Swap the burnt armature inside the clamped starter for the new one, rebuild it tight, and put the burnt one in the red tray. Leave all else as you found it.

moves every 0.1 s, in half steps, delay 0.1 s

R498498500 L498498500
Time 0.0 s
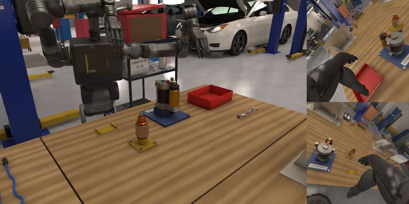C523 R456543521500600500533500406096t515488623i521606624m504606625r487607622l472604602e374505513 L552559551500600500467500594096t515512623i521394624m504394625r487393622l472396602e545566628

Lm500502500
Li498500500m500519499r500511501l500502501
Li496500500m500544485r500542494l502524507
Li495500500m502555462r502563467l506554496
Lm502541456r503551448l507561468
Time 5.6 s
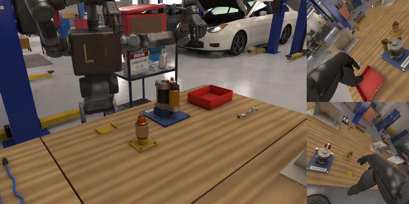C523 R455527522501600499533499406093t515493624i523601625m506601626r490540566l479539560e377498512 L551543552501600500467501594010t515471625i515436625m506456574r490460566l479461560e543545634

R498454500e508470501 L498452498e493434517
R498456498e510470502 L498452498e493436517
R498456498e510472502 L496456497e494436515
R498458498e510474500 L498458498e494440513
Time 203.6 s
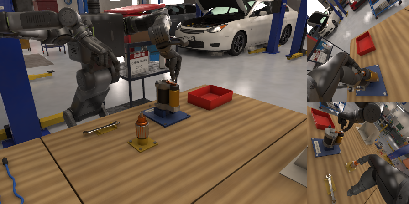C523 R448558467500600500597500476094t515492624i524601626m507602625r490540566l479539559e346514467 L520572496500600500443500418001t516465624i517443626m506455563r490458556l478458551e507517552

L480486527500540500500
L475492530500554500500e530454539
L468500537500568500500e529442547
L461500544500578500500e532444556
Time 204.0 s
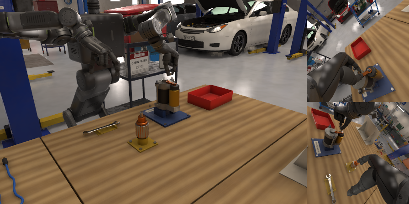C523 R448559467500600500597500476094t515492624i524601626m507602625r490540566l479539559e346514466 L515570501500600500419500441002t515466625i516443625m506455563r490457556l478458551e513509559

L451502551500590502500e538456565
L445506556502598502500
L437520563502606500500
L431538566500606500500
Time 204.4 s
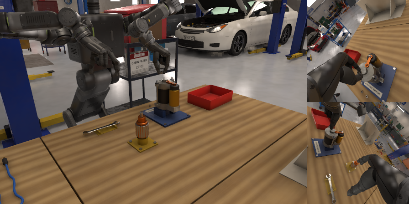C523 R448559467500600500597500476094t515492624i524601626m507602625r490540566l479539559e346514466 L507571510500600500400500494002t515466625i516443625m506455563r490457556l478458551e521499573

L427560567500604502500
L425574565500600502500
L434586558500602500500
L444594548500604500500e537556546
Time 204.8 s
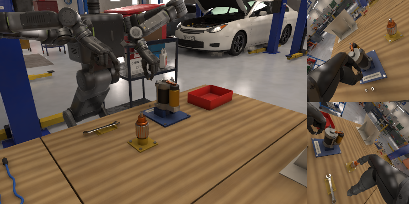C523 R448559468500600500597500476094t515492624i524601626m507602625r490540566l479539559e346514466 L490585525500600500430500572002t515466625i516444625m506455563r490457556l478458551e530503585

L464598533500598502500e531558547
L480598521500592502500
L494590511500580500500e523566544
L501578504500568500500e518564537
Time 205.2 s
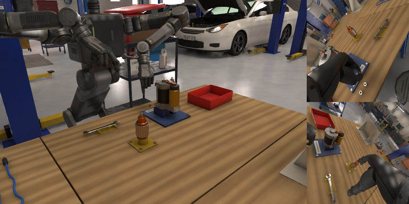C523 R448559468500600500597500476094t515492624i524601626m507602625r490540566l479539559e346514467 L483605531500600500493500600002t515466625i516444625m506455563r490457556l478458551e537515594

L504566499500556502500e512552526
L506554499500544502500e502526502
L504544499498532500500e498514489
L502538500498520500500
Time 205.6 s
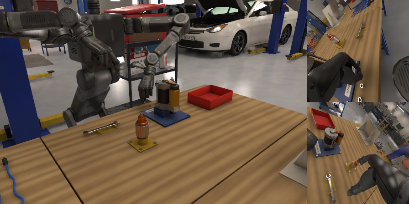C523 R448558468500600500597500476094t515492624i524601626m507602625r490540566l479539559e346514467 L483618531500600500531500595002t515466625i516444625m506455563r490457556l478458551e539525598

L500532502500510500500
L502528502t501489497i502512496
L502518502t500496499i500504499
Lt500501500i500499500
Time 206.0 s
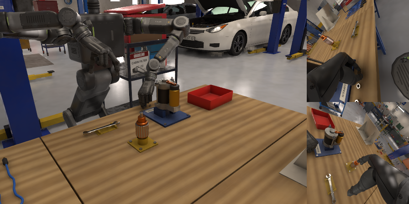C523 R448559467500600500597500476094t515492624i524601626m507602625r490540566l479539559e346514467 L483625531500600500537500593002t515467625i516444625m506455563r490457556l478458551e539529596

L500502502500498500500t500501500i500498500
Lt500501500i500498500
Lt500502500i499497500
L502502502t500505500i499493500m500500502r500501501l500501501
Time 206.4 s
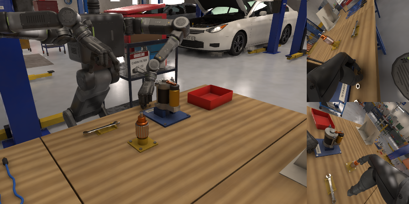C523 R448559468500600500597500476094t515492624i524601626m507602625r490540566l479539559e346514467 L483625531500600500537500593005t515468625i516442625m506455563r490457556l478458551e539530596

Lt501506500i499492500r500500503l500501504
Li499492500m500501507r500501504l500501503
Lt500505500i499493500m500503506r500501503l501501505
Lt500504500m500501507r500503504l501501504e504518515
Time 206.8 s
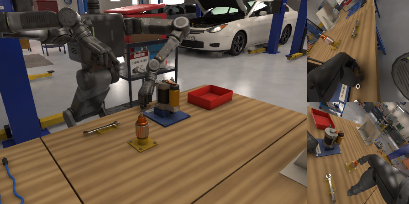C523 R448559467500600500597500476094t515492624i524601626m507602625r490540566l479539559e346514467 L483625531500600500537500593011t515472624i515435625m506456567r490458560l478460554e539530596

Lt500501500i500498500m500500506r500502506l501501505e505536529
Lt500495500i500502500m500499503l500501502e506548539
L502500502t500489498i501509499m500499499r500499500l500500499e503554543
Lt501484496i502514497m500500497r500500497l501500497e499558542
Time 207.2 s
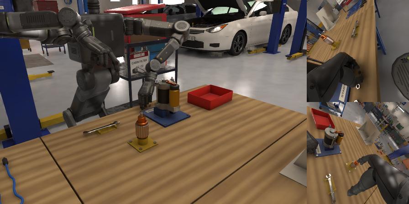C523 R448559468500600500597500476094t515492624i524601626m507602625r490540566l479539559e346514467 L483625531500600500537500593012t515472624i515433625m507457573r490460565l478461559e540535601

Lm500500497r500500497e496558540
Lt501495499i501505499m500500497r500500497l501499497e494556540
Lt500503501i500497501m500500497r500500497e490558539
Lt500504501i499496501m500500497r500499498e486560538
